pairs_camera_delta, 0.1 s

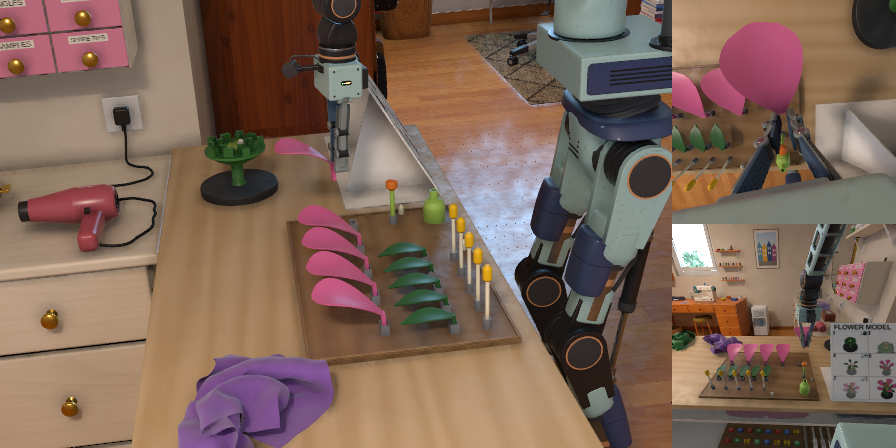R 6 -117 1674, 2 91 42, -30 -39 87, 12. Base. Camera 1527, -7 -90 -42

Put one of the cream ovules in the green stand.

position x=+26 y=+32 z=+0 rotation rx=+0.6 ry=+8.6 rz=+4.0 grip=-11 | base forward=+0 left=+0 turn_left=+0.0
